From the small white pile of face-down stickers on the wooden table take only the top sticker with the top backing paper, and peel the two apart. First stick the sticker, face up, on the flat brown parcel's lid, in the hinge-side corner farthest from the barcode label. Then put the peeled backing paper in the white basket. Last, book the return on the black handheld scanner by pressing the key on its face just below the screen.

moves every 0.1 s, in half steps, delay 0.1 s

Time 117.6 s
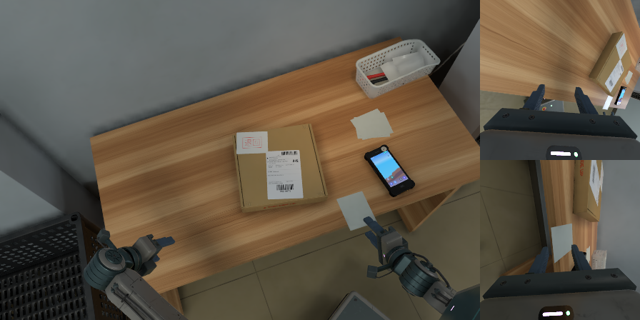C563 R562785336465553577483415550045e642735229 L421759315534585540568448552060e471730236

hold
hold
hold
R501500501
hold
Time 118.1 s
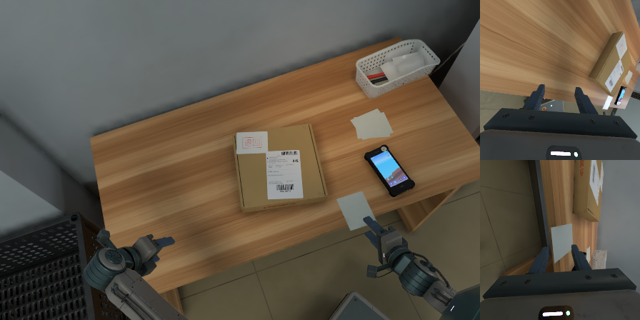C563 R562785336465553577483415550045e642735229 L421759315534585540568448551060e471730236

R503500500
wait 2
R500500503
R499502507
R495508514
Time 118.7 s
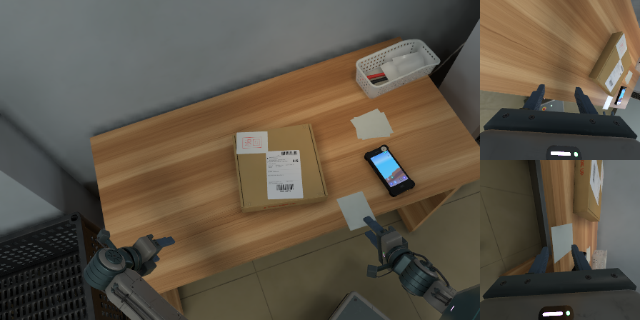C563 R562785336465553577483415550045e642736229 L421759315534585540568448551060e471730236

R491512522
R488514525
R490512523
R492508520
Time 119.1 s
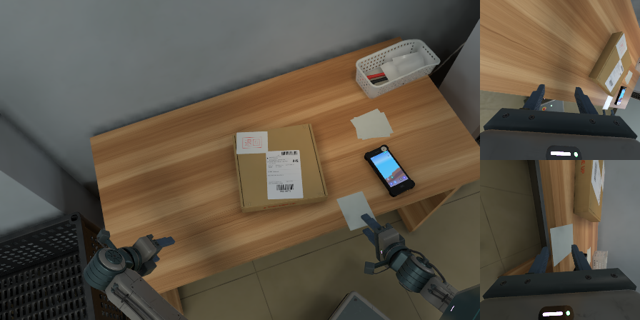C563 R561787339465553577483415550045e642738233 L421759315534585540568448551060e471730236

R496506513
R499504507
hold
hold
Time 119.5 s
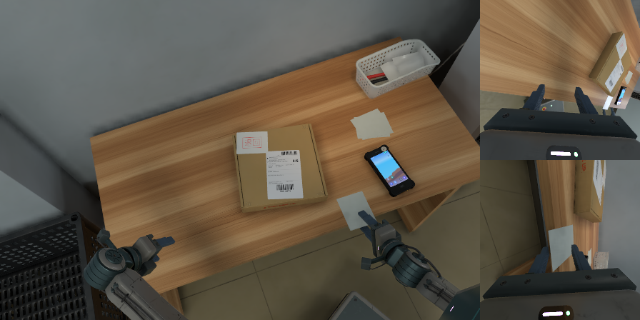C563 R560789342465553577483415551045e642740236 L421759315534585540568448551060e471730236

R500498500
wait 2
R501498499500500500460
R501498499500500500460
R501498499500500500460
R501498499500500500461
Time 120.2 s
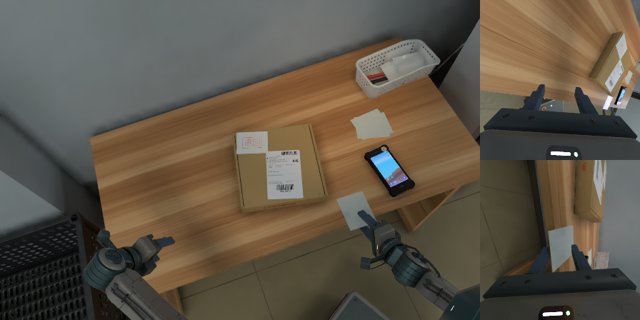C563 R560789342465553577483415551039e641740237 L421759315534585540568448552060e471730236

hold
hold
hold
hold
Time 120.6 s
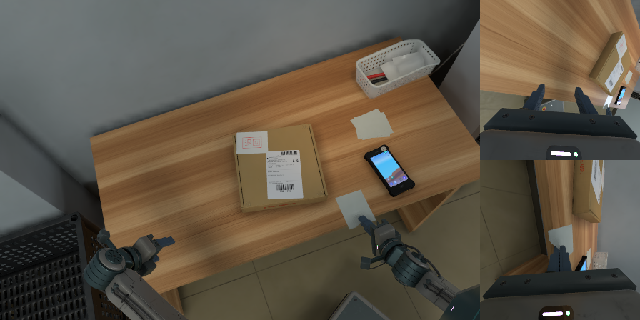C563 R559788342465552578483415550000e641740236 L421759315534585540568448551060e471730236

hold
hold
R503492500
R503474500
R503438500
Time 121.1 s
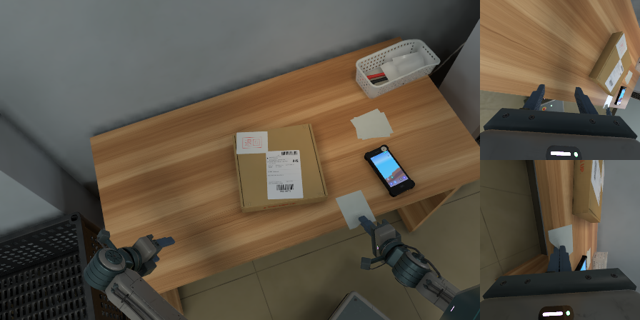C563 R560788342465553578483415550000e641740236 L421759315534585540568448551060e471730236

R503406503500502500500
R506386520497504500500
R512384541494510500500
R519400571489514498500
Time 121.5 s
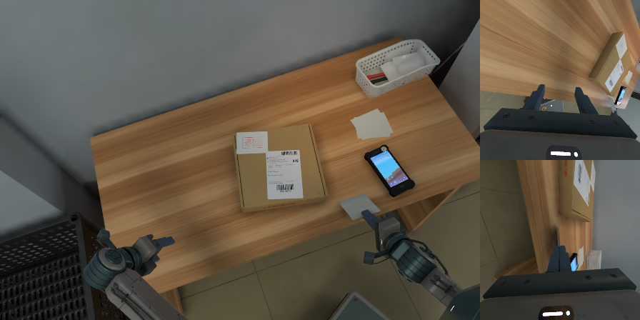C563 R560777342466553578484415551000e641739234 L421759315534585540568448551060e471730236

R525422597486520498500
R529440613484522496500
R532448622481526497500
R532450625481526497500
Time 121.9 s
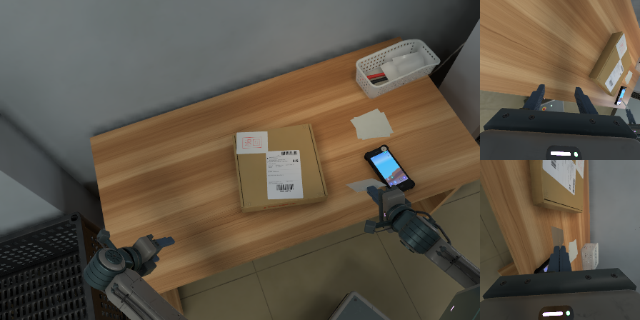C563 R563762357474560576488420559000e645747255 L421759315534585540568448552060e471730236

R534450623481528497500
R534450623483526495500
R534450623483528495500
R535452624483528495500
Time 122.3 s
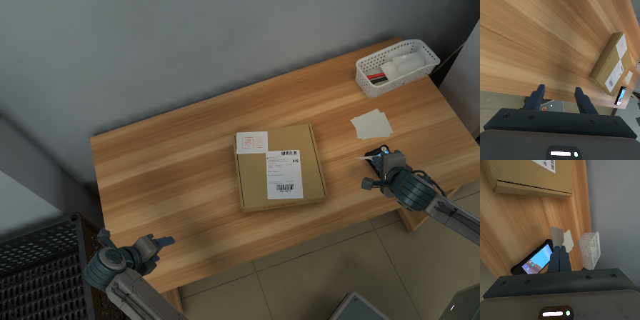C563 R568756374484567573495426567000e652748294 L421759315534585540568448552060e471730236

R535454624481530497500
R535458624483534498500
R535462624484538499500
R534470626484544499500
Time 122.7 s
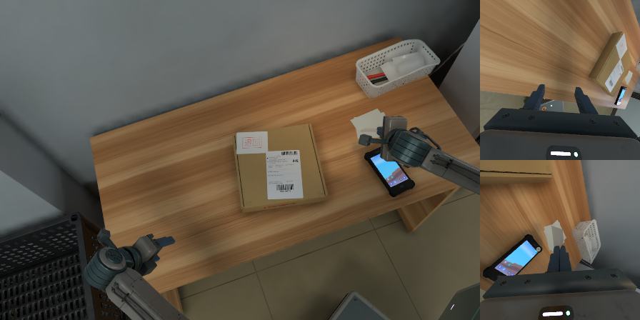C563 R573750394497574567504433574000e655737325 L422759315534585540568448552060e471730236

R535476627485548502500
R535482627486552503500
R535488627487556505500
R534494626487560505500
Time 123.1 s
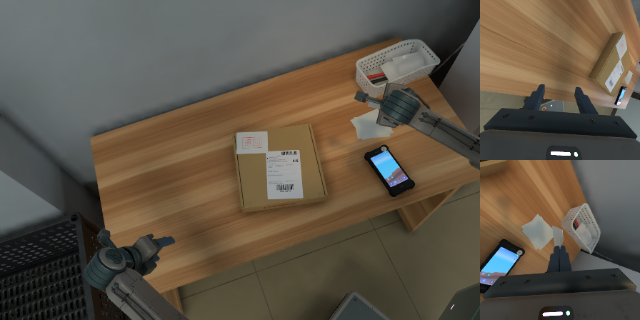C563 R579746417514580558527440576000e649730342 L422759315534585540568448552060e471730236

R532496625487562505500
R531498623487564505500
R531498623489564506500
R531498623490564505500
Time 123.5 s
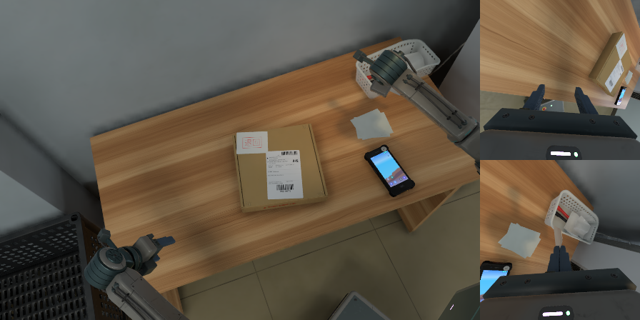C563 R584746437529584545552447566000e634727353 L422759315534585540568448552060e471730236

R529500622490562505500
R527498612490558505500
R523498600492550503500
R516498574493538502500
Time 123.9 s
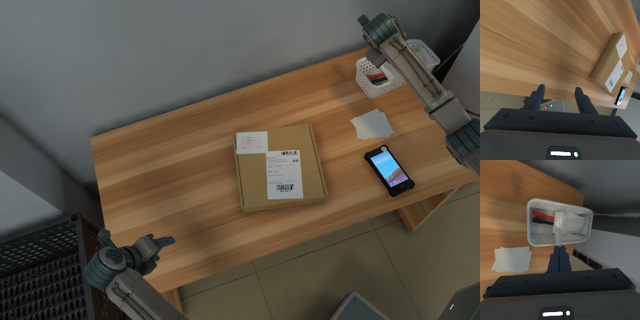C563 R589746457539588528573452548000e616719364 L422759315534585540568449552060e471730236

R511498551496526502500
R505496527
R502496510500506500500
hold
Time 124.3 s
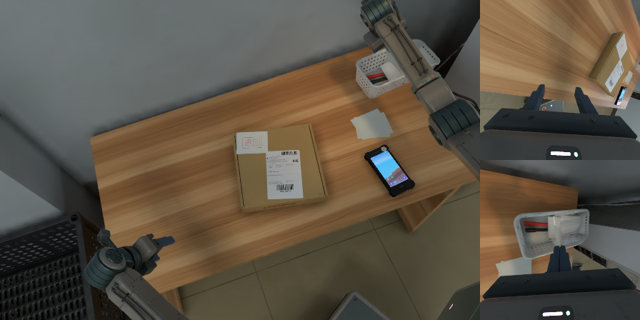C563 R591746465542589519580454538000e604709371 L421759315534585540568448552060e471730236

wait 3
R500496497
hold
R500494494
hold
hold
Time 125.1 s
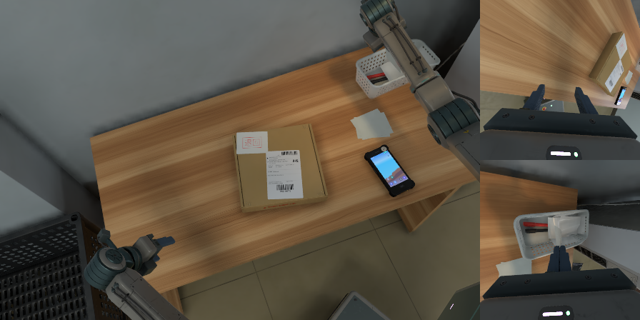C563 R591746465542589519580454538000e603708372 L422759315534585540568448552060e471730236

hold
R501500499506498503500
R500506503510496504500
R500520508519492506500
R499534510523488508500
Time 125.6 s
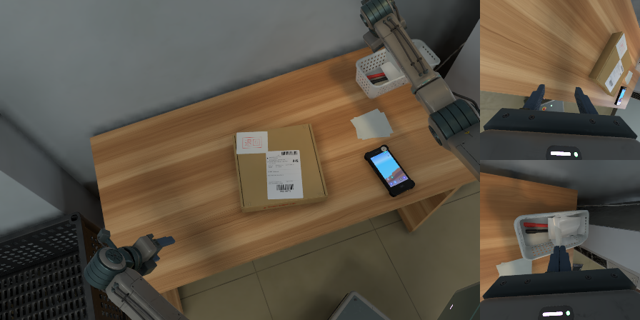C563 R591746466541589521580454537000e605709371 L422759315534585540568448552060e471730236

R500552508520488508500
R503566506
R504574501
R504578498
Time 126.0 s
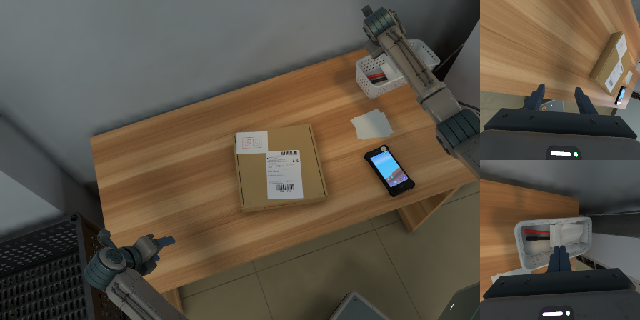C563 R591754467536587532580453537000e610715368 L422759315534585540568448552060e471730236

R497578494
R487574491
R478566485
R474556484
